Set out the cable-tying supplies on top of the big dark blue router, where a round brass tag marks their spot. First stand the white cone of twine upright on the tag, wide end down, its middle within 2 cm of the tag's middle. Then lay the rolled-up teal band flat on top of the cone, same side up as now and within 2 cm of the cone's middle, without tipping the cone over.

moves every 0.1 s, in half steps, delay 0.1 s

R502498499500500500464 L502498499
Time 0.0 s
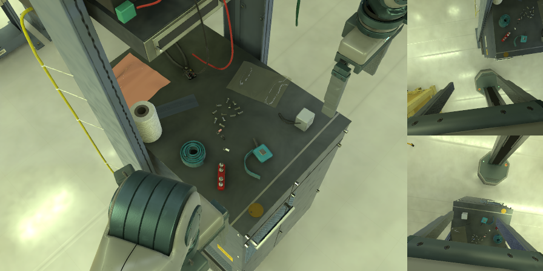C559 R558659366500600500429500429128e642605374 L480653279500600500571500571128e461601198

R499502496496504501500
R493508492491510502500
R487518488484518506500
R481528484478526508500
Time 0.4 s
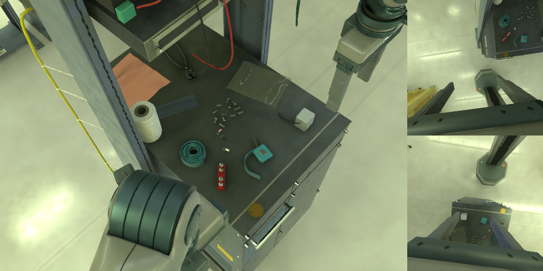C559 R558660366499600497427497431092e642606374 L480653279500600500571500571128e461601198

R476534481474530509500
R473536481471534512500
R472536480471536512500
R470536478468536512500
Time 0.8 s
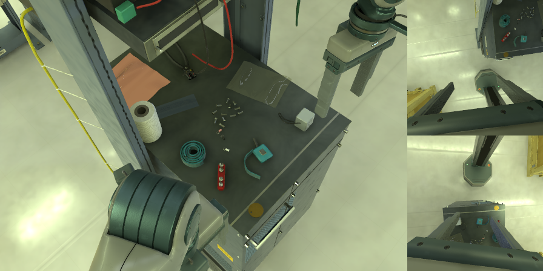C559 R553666363492598483417484446092e643611376 L480653279500600500571500571128e461601198

R470536478468536512500e512536514 L502498496
R469536479468536512500e515538514
R469536479468536512500
R467534481469536513500
